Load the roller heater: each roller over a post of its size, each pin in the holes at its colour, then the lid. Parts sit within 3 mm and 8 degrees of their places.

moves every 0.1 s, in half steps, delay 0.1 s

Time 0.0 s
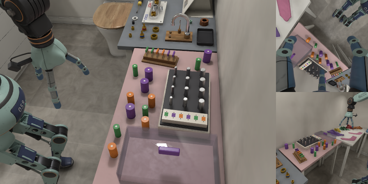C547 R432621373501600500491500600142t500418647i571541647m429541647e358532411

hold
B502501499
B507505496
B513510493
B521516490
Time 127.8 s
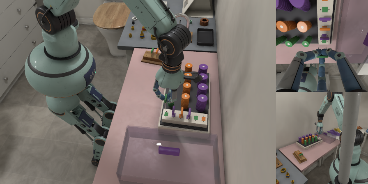C547 R514664388495600502433498426004t500491645i506501645m487507646e460553435

R500524500
R500508502
hold
hold
hold
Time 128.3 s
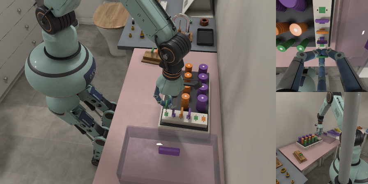C547 R514668387496600501433498426004t500491645i506501645m487507646e462556432

hold
hold
R502508500503502505500
R504516501505504507500
R504518501
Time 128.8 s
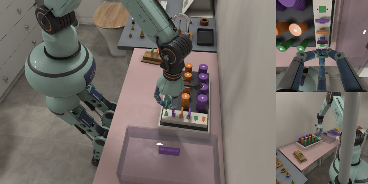C547 R514669388495600502433498426004t500491645i506501645m487507646e462557432

R500516500
R498514500
R500518500
R500522500
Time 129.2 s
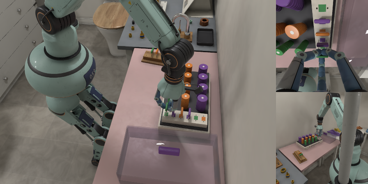C547 R515673388493600503432497427004t500491645i506501645m487507646e464560431

R500520500
R500512500
hold
hold
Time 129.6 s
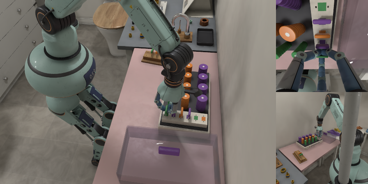C547 R515676388493600503432497427004t500491645i506502645m487507647e465562430

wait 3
R502498500t500504498i492497495m511494494
Rt500496500i502503499m503499498
Rt500489501i511508501m496503500
Rt500489502i513509502m495504500
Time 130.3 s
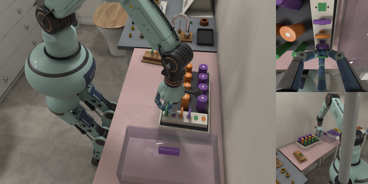C547 R515676388493600503432497427005t500490645i506502645m486507647e465561430

Rt500491501i513509502m495503500
Rt500497500i509506501m497502500
R498490500t500499500i505503501m499500500
R498462502i500499500
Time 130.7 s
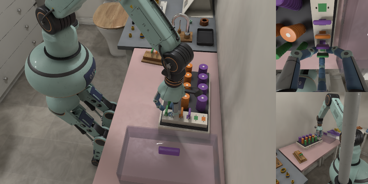C547 R515676388493600503432497427028t500479646i519512646m481511646e465561430

R497438516i498498500
R494436548i497498500
R491452580
R490482598500502500500
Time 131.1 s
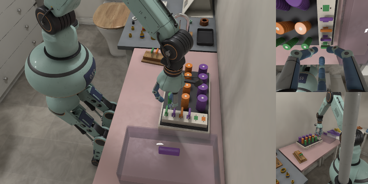C547 R514665392493600503432498427028t500479646i519511647m481510646e461554435

R488508606500504500500
R488518609500506500500
R488518609500504498500
R487516611500504498500
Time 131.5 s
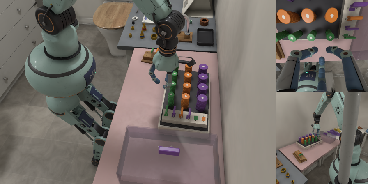C547 R512664415494600502430497428027t500479646i518511647m481510646e457547447

R487516611500504498500
R488518608500504498500
R488518608500504498500
R488516608501504496500
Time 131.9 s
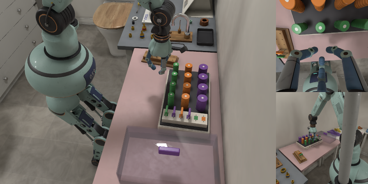C547 R509668439495600501428498431027t500479646i518511647m481510646e455542457

R488516608501504496500
R486518607500504498500
R488518609500504498500
R488516608500504498500
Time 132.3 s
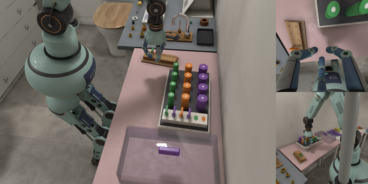C547 R506672463498600500426499433027t500479646i518511647m481510646e454541466

R489516604500504498500
R490516596500504498500
R490514582500504498500
R494508550
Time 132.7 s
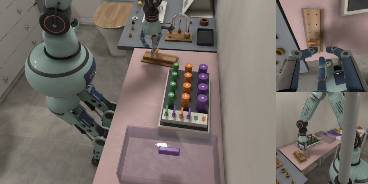C547 R503676486499600499424499435027t500479646i518511647m481510646e456542475

R499502518
R501500504
hold
hold
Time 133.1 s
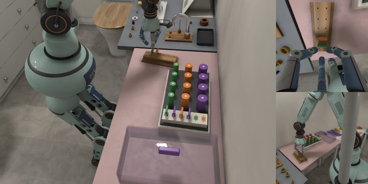C547 R503677493500600500423500436027t500479646i518511647m481510646e456542478

hold
hold
R511522496t500505500i495497500m504498500
R519542493
R515544494t500505500i495497500m504498500
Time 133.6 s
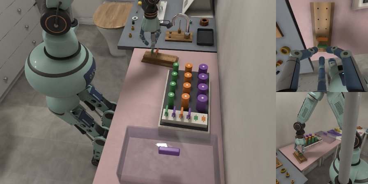C547 R503678493500600500423500436025t500480647i517510647m482510646e458543478

R506534499t500505500i495497500m504498500
R500522500t500505500i495497500m504498500
R498510500t500505500i495497500m501500500
R500504500t500505500i495497500
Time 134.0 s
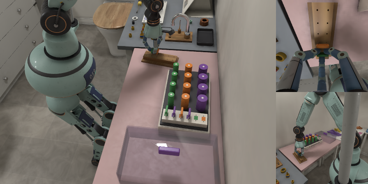C547 R505686492500600500423500436012t500487647i511507647m486508647e464548479

Rt500505500i499500499
Rt500505500
Ri499499499
R500498500t500504498i492496497m507495497
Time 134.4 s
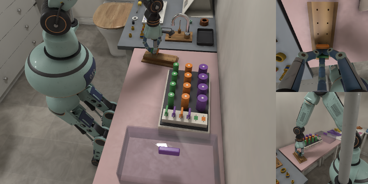C547 R505686492500600500423500436008t500492647i509505647m485509647e464548479

R500480498t500507495i487493493m513492493
R500458498500498500500t500509494i485491491m516490491
R501438494500484500500
R504428487500466500500t500510494m515492492
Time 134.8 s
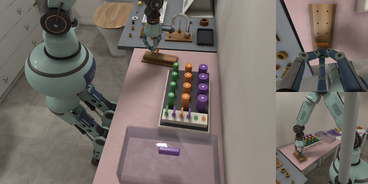C547 R505682492500600500424500435004t500493646i506503646m486508647e461546478

R510434465500450500500
R515450444500442500500
R522464431500438500500m514492492
R525474425500436500500
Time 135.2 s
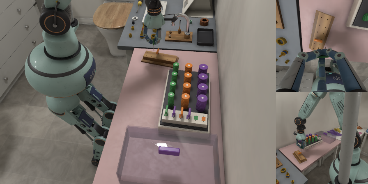C547 R507668485501600500450500414004t500493646i506502646m487508646e452539474

R523478425498436500500
R523478423498434500500
R523478423498434500500
R523478421498436500500
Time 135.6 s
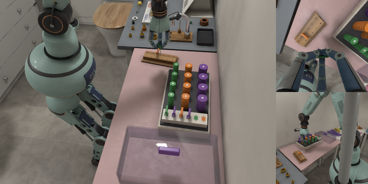C547 R513663468501600500496500400004t500493646i506502646m487508646e450539468

R523480423498436500500
R523482423498434500500
R523488421498434500500
R525494421498436500500
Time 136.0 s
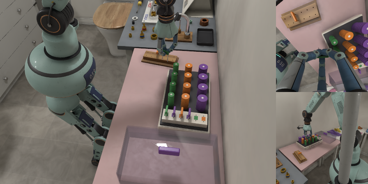C547 R518658451502600500543499410004t500493646i506502646m487508646e451540462

R526498419498436500500
R523500421498436500500
R524500419498434498500
R523500421496436497500
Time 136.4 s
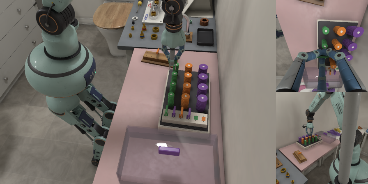C547 R523657433502600500581499441004t500493646i506502646m487508646e456543456

R526500419496436499500
R525500421496434499500
R523502423498436500500
R521500420498436500500
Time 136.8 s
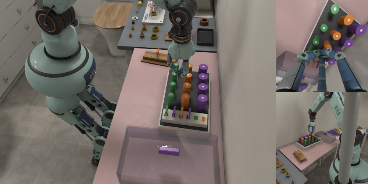C547 R529657416503600500599497486004t500493646i506502646m487508646e460549448

R524500417496436499500
R525500421496436497500
R525504421496436497500
R523508423496436499500
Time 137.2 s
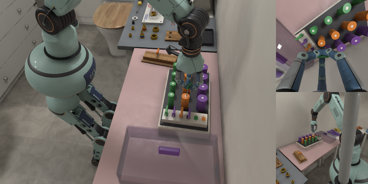C547 R534657398504600500594497534004t500493646i506502646m487508646e465556439

R520522430496440499500
R517538444498448500500
R509546469498470500500
R504544490
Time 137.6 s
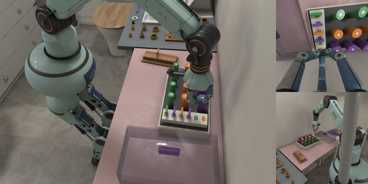C547 R538662383504600500570498571004t500493646i506502646m487508646e470567430

R500526500498498498500
hold
hold
hold
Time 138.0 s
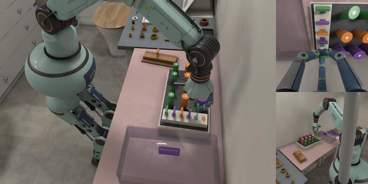C547 R539668382505600499566498575004t500493646i506502646m487508646e472570428

hold
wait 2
R498504500504506501500
R498510500508508499500
R498512498506506499500
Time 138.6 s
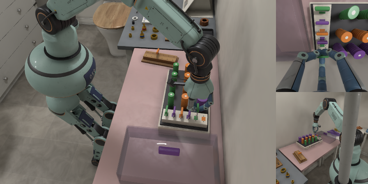C547 R539668382504600500568497573004t500493646i506502646m487508646e472570428

R498508498
R500508500
R500512502
R500518502
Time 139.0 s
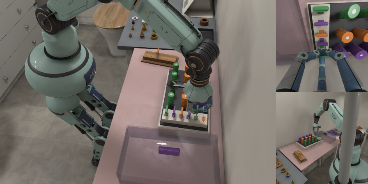C547 R538670382505600503570495571004t500493646i506502646m487508646e472572427

R500520500
R500520500
R500520500
R500512500
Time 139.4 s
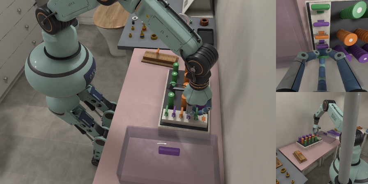C547 R538675382505600503570495571004t500493646i506502646m487508646e473573426

hold
hold
Rt500508496i490495494m511494494
Rt500503499i496498498m504498498
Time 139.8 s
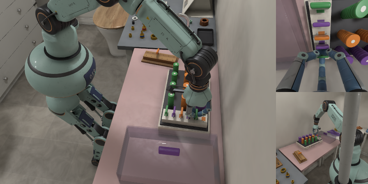C547 R539676382505600503570495571003t500493646i506502646m487508646e473574426

R500498500t500499500i501500500m499500500
Rt500497500i503502500m497501500
Rt500495500i504503500m496502500
Rt500489500i510506500m492505499
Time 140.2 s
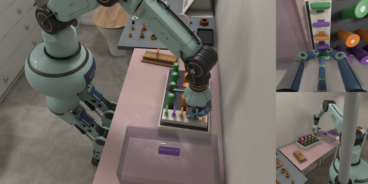C547 R539676382505600503570495571009t500490646i508503646m484509647e473574426

Ri509506501m494504500
R500490500t500493500i508505501m499501500
R499462504m503498500
R495436515
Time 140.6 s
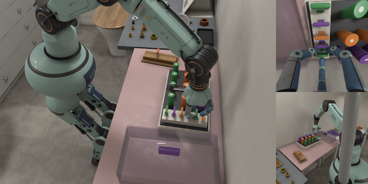C547 R539674382505600503570495571027t500480646i517510647m479512647e473574426

R488434547
R481446576
R476476595500502502500
R475500603
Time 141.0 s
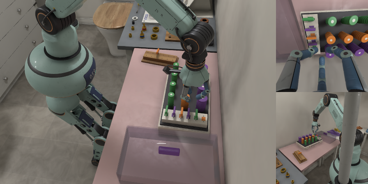C547 R536662391505600503570495571026t500479647i518510647m482510646e468562433

R474510607500502502500
R474510605500504502500
R474510609501504504500
R474510609
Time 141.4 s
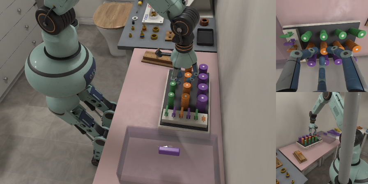C547 R530664417504600501572496569026t500479646i519510647m482510646e463552446

R472510607500502502500
R472512607500504502500
R474512605
R474512607502502502500
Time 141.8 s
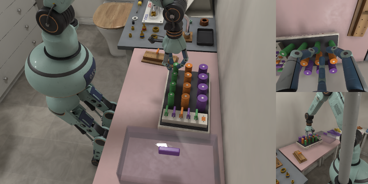C547 R523666441503600501574498568026t500479646i519510647m482510646e460546456

R474516607500504502500
R474520605500504502500
R474524605
R475526603502502502500
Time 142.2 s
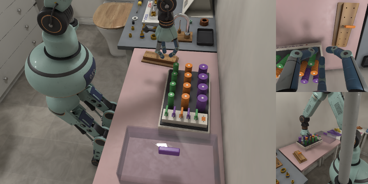C547 R518670464502600500575499566026t500479647i519510647m482510646e458543465

R473528601502504502500
R476526593500504502500
R482520570
R489512543
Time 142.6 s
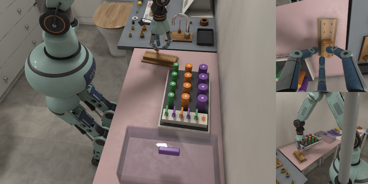C547 R512676485500600499577500564026t500479647i519510647m482510646e459544474

R495506517
R499502504
hold
hold
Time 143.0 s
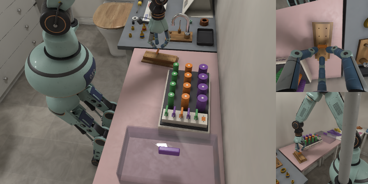C547 R511677489500600500577500564026t500479647i519510647m482510646e460545477

hold
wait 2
R493522503t500505500i495497500m504498500
R487542506500502500500
R491542507t500505500i495497500m504498500
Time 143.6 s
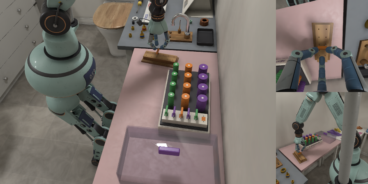C547 R511678489500600500577500564024t500480647i518510647m483510646e461546477

R497532504t500505500i495497499m504498500
R498520500t500505500i495497500m504498500
R500510500t500505500i495497500m504498500
R500504500t500499500i495498500m499500500
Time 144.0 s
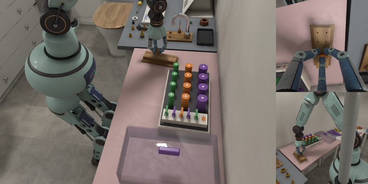C547 R509686490500600500577500563011t500488647i511506647m487508647e465549478

Rt500499500i494498500
Ri494497499m500500499
Rt500504499i496498498m505497498
R500496500t500507497i492496494m510494495
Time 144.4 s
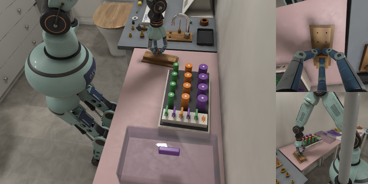C547 R509686490500600500577500563010t500487647i508504648m486508647e466549478

R500480500t500509496i490496493m513493494
R500458498t500506497m512494494
R501432494t500506497
R504412487
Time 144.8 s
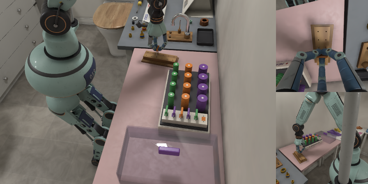C547 R509680490500600500577500563005t500490646i506502646m487507646e463547478

R512410464m512493494
R520418440t500507497i489497494m513492493
R528442417500498500500t500508496i488496493m515492492
R535466402500496500500i487496493m515491492
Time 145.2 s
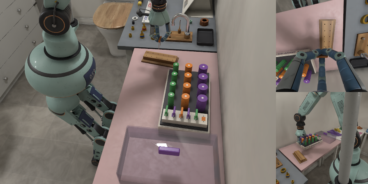C547 R513661480501600500577499564004t500491646i506502646m487507646e451539473

R536484396498494500500
R534492394t500508496
R534494394498496500500
R536496392498496498500
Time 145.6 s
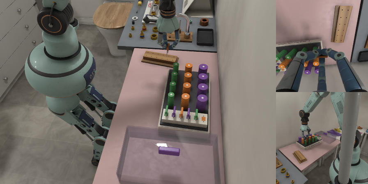C547 R520658457501600500575499566004t500491646i506502646m487507647e452540466

R534500396498496498500
R534500396498496498500
R534500394498496498500
R536502396498496498500t500507496i489498494m514492492
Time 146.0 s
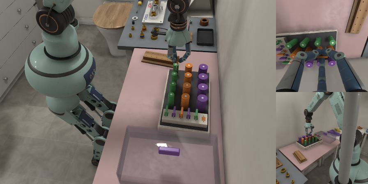C547 R528657434502600500573498569004t500491646i506502646m487507647e458544457

R536502394498496500500t500508496i488497493m516491491
R534500394498496500500
R534500392498496498500
R534502396498496498500
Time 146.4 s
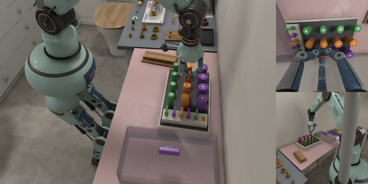C547 R535657414502600500571498571004t500491645i506502646m488507647e465552446

R534502394498496498500
R535504398496496497500
R532522408496496497500
R525542423498496498500
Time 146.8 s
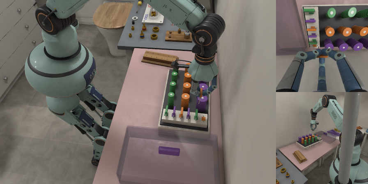C547 R543658388504600499568498573004t500491645i506502646m488507647e471565434

R513550458
R504546487
R502524500t500506497i490499495m514492492
R500508502t500505497i492501496m512493493
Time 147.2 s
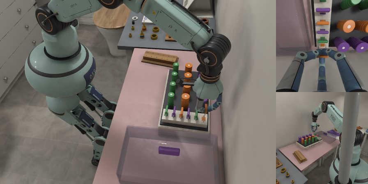C547 R546668380504600499567498574004t500491645i506502646m488507647e475576427

hold
hold
Rt500505498
hold
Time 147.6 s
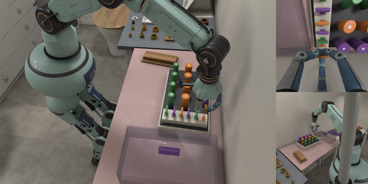C547 R545668380504600499567498574005t500491645i507502646m488508647e475576427

hold
R502506502495504493500
R499512504492506487500
R497510504493504491500t500505497i491500496m514492492
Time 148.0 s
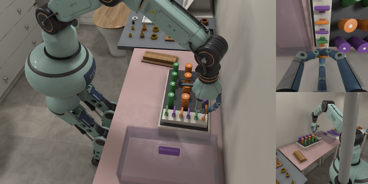C547 R546669380508600497568497573005t500491646i507502646m488508647e475575428

R500508502i491500497m513492493
R502510500
R500514500t500504498
R498516500
